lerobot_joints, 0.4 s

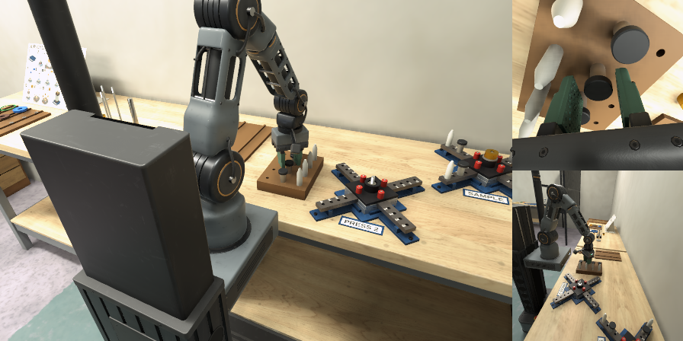R joints 10 12 132 1 36 129, 382 -53 936, -1 1 -100, -65 76 1, 38. Torso joints 515. Base. Camera -430 -374 1465, 74 40 -54, 45 -89 -5
{"j1.pos": 9.7, "j2.pos": 12.4, "j3.pos": 131.9, "j4.pos": 0.8, "j5.pos": 36.4, "j6.pos": 129.1, "grip.pos": 40, "t1.pos": 514.8, "forward.pos": 0.0, "left.pos": 0.0, "turn_left.pos": 0.0}

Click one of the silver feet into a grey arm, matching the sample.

{"j1.pos": 9.5, "j2.pos": 15.0, "j3.pos": 132.4, "j4.pos": 0.4, "j5.pos": 33.2, "j6.pos": 129.6, "grip.pos": 20, "t1.pos": 514.8, "forward.pos": 0.1, "left.pos": 0.0, "turn_left.pos": 0.0}
